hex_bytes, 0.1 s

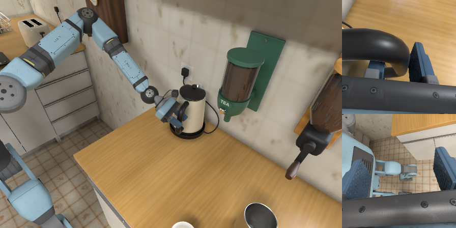R -452 277 47, 38 48 79, 79 27 -55, 94. L 65 605 634, 79 47 -40, -52 16 -84, 34. Camera 752, 2 67 75, 100 -4 0

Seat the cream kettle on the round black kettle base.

8008008008008008000007E580B811800800800B5E
